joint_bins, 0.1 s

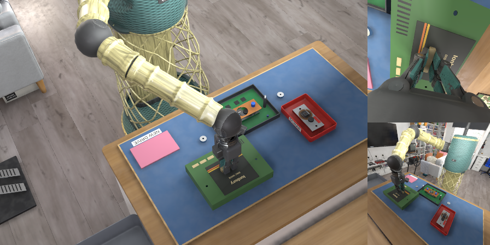R joints 109 24 50 68 -59 -69 -57, 941 -192 95, -1 0 -100, 100 -3 -1, 14. Torso joints 678. Camera 1656 -651 1429, -56 25 -79, 51 85 -9

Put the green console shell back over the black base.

133 128 128 132 130 126 131 18 129
